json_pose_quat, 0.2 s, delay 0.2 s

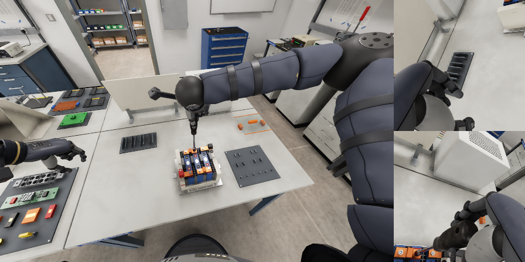R 516 -13 303, 0 1 -100, 97 -23 0, 24, tips 11 27 124, 24 66 125, 6 66 125, -9 41 57, -22 41 51. L 389 401 243, 0 0 -100, -82 57 0, 19, tips 15 -23 125, 16 -70 125, 6 -43 74, -10 -40 66, -21 -39 59. Base. Camera 129 -4 676, 67 -4 -74, -5 -100 0
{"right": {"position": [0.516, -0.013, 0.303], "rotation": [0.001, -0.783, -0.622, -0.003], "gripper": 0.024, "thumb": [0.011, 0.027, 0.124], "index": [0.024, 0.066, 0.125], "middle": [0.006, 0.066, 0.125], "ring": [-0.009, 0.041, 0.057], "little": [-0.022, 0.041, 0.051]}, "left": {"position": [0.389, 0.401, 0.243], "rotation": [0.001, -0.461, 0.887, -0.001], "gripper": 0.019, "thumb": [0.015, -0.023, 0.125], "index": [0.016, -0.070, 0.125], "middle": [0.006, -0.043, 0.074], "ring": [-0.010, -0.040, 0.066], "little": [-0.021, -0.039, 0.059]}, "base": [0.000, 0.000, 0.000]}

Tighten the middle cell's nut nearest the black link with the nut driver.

{"right": {"position": [0.515, -0.013, 0.303], "rotation": [-0.002, -0.948, -0.318, -0.001], "gripper": 0.006, "thumb": [0.021, 0.050, 0.117], "index": [0.022, 0.056, 0.122], "middle": [0.005, 0.055, 0.121], "ring": [-0.010, 0.043, 0.056], "little": [-0.021, 0.041, 0.051]}, "left": {"position": [0.390, 0.401, 0.243], "thumb": [0.016, -0.023, 0.125], "index": [0.015, -0.070, 0.125], "middle": [0.006, -0.044, 0.074]}}
